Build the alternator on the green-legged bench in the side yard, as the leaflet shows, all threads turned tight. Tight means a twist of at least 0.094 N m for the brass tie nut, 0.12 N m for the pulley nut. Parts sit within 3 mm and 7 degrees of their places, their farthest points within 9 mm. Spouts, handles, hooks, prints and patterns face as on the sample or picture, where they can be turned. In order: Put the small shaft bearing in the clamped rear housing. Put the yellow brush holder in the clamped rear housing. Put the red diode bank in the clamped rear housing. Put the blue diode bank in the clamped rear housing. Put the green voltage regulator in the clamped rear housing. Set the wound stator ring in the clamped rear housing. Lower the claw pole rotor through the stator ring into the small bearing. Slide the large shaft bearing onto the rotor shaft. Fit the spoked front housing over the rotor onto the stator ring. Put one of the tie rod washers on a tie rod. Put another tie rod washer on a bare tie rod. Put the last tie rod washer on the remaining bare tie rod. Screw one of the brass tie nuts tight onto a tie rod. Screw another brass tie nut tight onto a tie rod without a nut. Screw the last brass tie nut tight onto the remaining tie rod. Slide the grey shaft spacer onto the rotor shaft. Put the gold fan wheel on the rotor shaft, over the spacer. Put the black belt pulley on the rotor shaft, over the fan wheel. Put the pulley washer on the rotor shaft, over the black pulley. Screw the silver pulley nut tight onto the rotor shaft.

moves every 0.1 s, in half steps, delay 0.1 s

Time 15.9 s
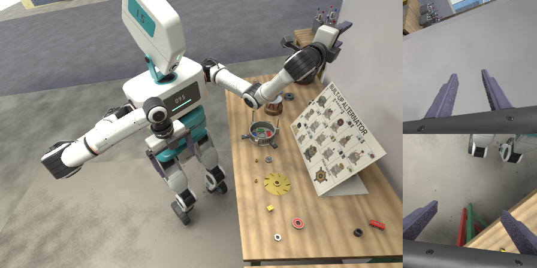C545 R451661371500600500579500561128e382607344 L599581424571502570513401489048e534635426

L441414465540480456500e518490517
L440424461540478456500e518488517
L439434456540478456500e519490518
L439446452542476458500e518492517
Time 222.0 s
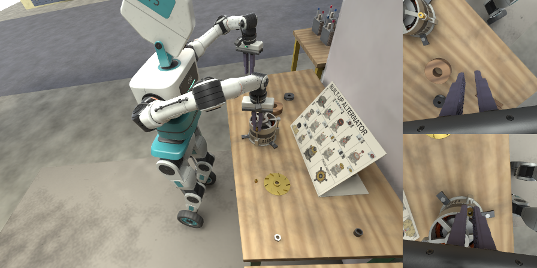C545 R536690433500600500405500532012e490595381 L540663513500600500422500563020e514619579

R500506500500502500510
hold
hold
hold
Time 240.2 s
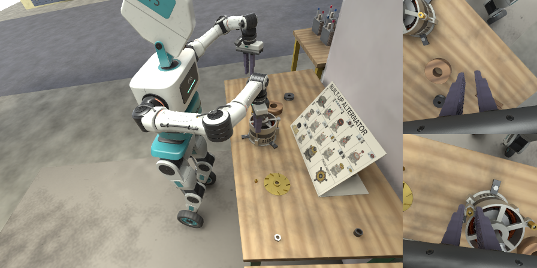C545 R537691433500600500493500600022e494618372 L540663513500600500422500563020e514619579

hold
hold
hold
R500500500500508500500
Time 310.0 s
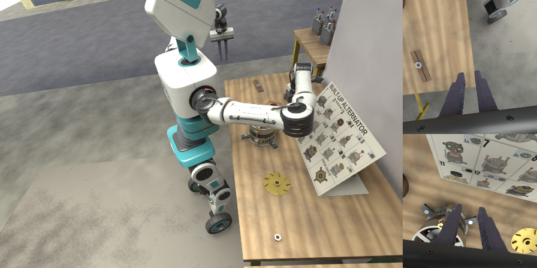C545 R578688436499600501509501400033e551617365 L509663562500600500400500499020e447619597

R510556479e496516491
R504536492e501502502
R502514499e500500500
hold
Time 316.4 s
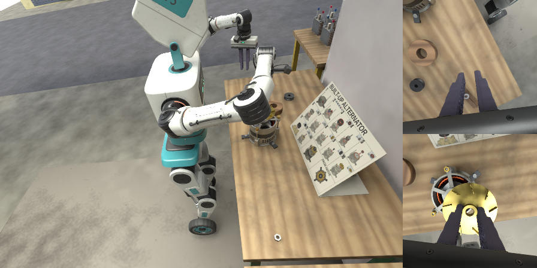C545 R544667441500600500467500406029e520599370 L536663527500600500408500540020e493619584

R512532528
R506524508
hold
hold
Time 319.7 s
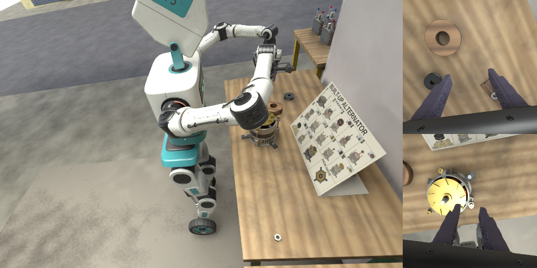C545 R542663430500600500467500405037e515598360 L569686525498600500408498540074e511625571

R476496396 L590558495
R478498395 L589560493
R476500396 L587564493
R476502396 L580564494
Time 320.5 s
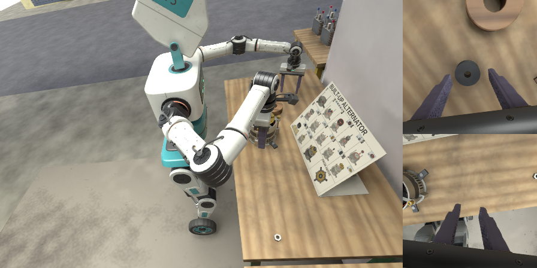C545 R532662384500600500467500405037e485610327 L601711523498600500408499540074e530636543

R493500471 L503500501501500497500
hold
hold
hold
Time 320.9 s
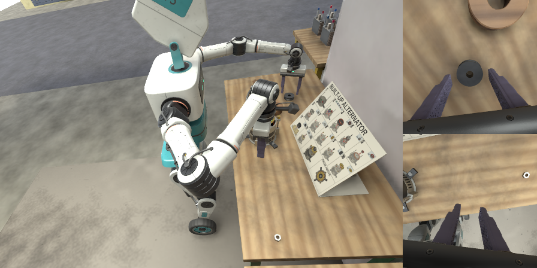C545 R530662377500600500467500405037e479612324 L602712522500600500408500540074e530636543

L501522502
L501544502
L500544500
R500500500 L503530501
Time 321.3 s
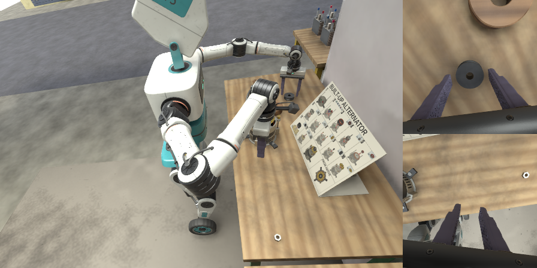C545 R530662377500600500467500405037e480612324 L602717523500600500408500540074e530638542

L500514500
hold
L500500500
L502500499500500500460
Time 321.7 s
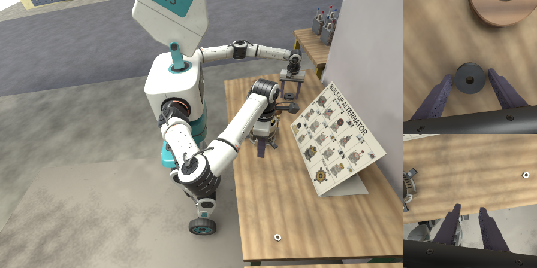C545 R530662377500600500467500405037e480612324 L602721523500600500408500540074e530640541

L500500500500500500460
L500500500500500500460
hold
L500500500500500500460
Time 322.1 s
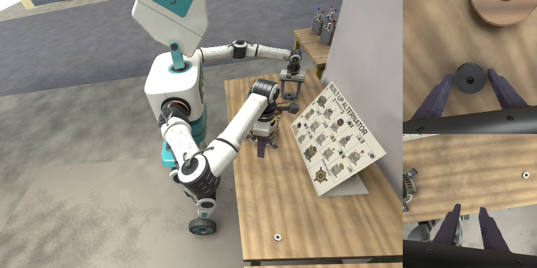C545 R530662377500600500467500405037e480612324 L602721523500600500408500540064e530640541

L499500498500500500490
L499500498500500500490
L500500500500500500490
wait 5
L501476497
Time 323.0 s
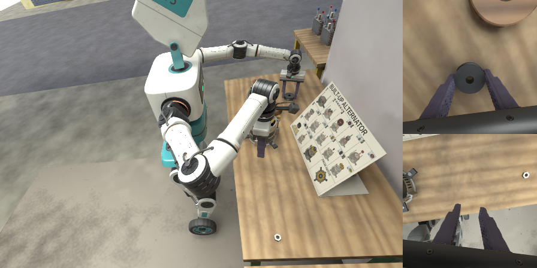C545 R530662377500600500467500405037e480612324 L602721523500600500408500540057e530640541

L497450492
L489432473
L482426455
L475428437
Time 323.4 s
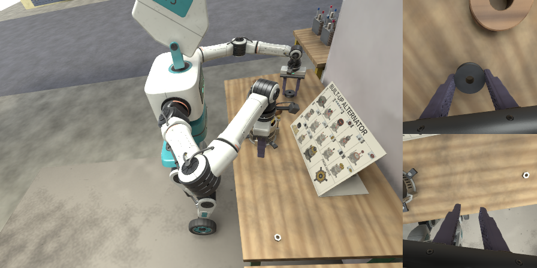C545 R530662377500600500467500405037e480612324 L601712520500600500408500540057e530636543

L468436427
L463442424
L462444422
L457448421
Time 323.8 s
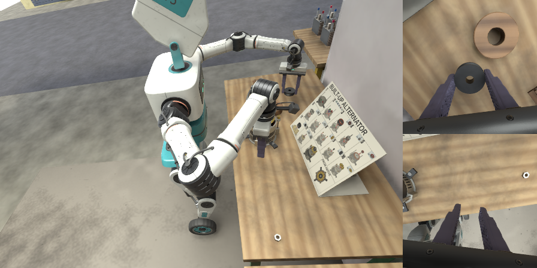C545 R530662377500600500467500405037e480612324 L596699507500600500408500540057e530629544

L454450420
L450454422
L446456423
L443458425
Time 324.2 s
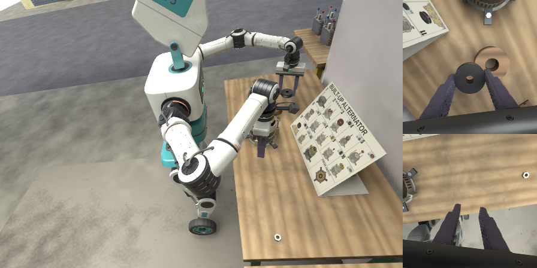C545 R530662377500600500467500405037e480612324 L585687488500600500408500540057e531625540

L441458426
L438462429
L433464429e504476471
L428466432e503474469
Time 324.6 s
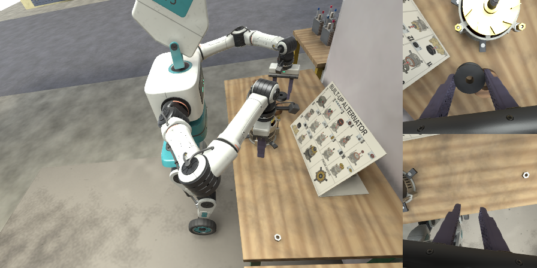C545 R530662377500600500467500405037e480612324 L571678471500600500408500540057e533620535

L427468434e502474467
L426474436e502480467
L428482442e504490466
L443496459e504498473
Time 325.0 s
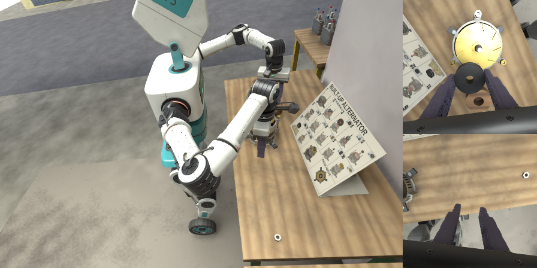C545 R530662377500600500467500405037e480612324 L555672456500600500408500540057e533615527

L464510476e502500484
L485510488e501504494
hold
L500498500
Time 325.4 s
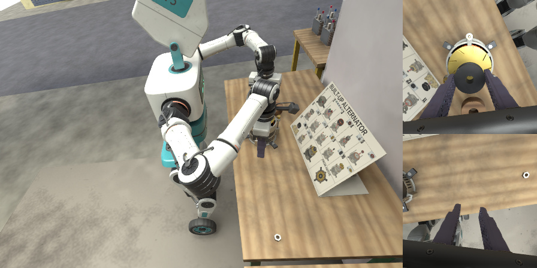C545 R530662377500600500467500405037e480612324 L547672450500600500408500540057e534615523

hold
L500500500
L501504502
L501508502
L501510502
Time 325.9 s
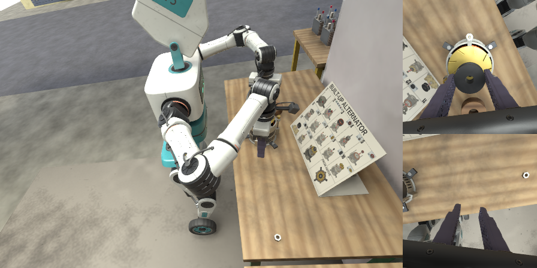C545 R530662377500600500467500405037e480612324 L547673450500600500408500540057e534615523

L500512500
L500518500
L500524500
L500532500
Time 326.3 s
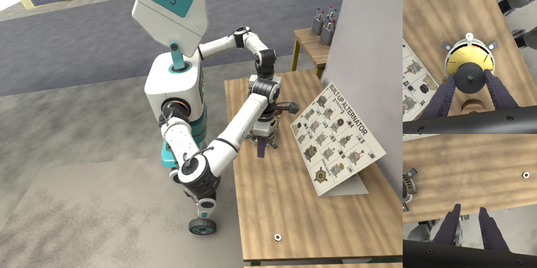C545 R530662377500600500467500405037e480612324 L547676450500600500408500540057e534617524

L500538500
L497532499
L500520500
L500508500
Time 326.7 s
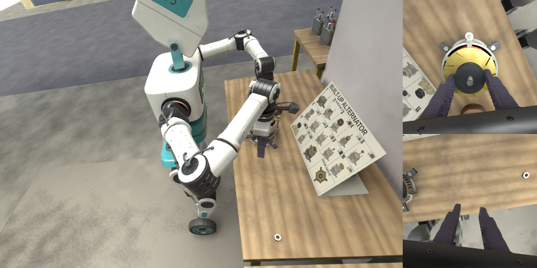C545 R530662377500600500467500405037e480612324 L547684450500600500408500540057e535621524

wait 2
L500504500500500500510
L500504500499500498508
hold
L500504500500500500500
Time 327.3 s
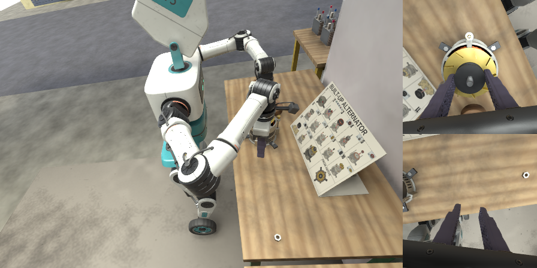C545 R530662377500600500467500405037e480612324 L547685450500600500408500540059e535621524

L500498500
L502474499
L502448503
L502444525500498500500
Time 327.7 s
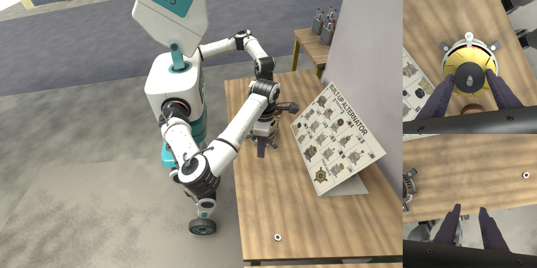C545 R530662377500600500467500405037e480612324 L547684450500600500408500540065e535620524

L506458549500494500500
L512486579500492500500
L515510598500490500477
L516524607501488502500
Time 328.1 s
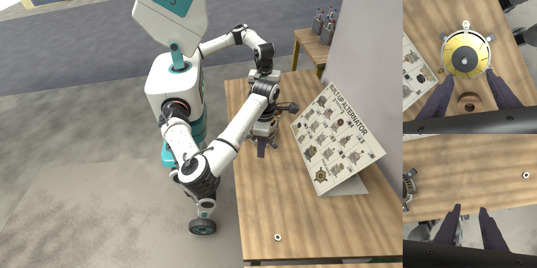C545 R530662377500600500467500405037e480612324 L548674460501600500407501537065e532617534

L516528607501486502500
L515530605500486500500
L514530604502486499500
L516532603503486501500e452514573
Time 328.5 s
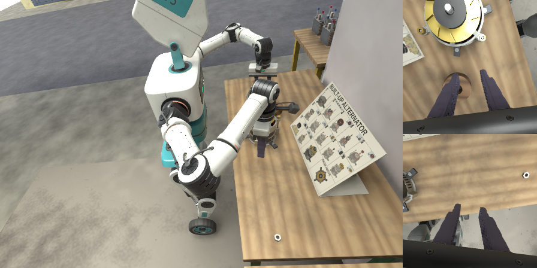C545 R530662377500600500467500405037e480612324 L551679481500600499404501528042e525622554

L517532604501486502500e447510569
L517534604500486500500
L516534603502488499500
L514536604503488501500
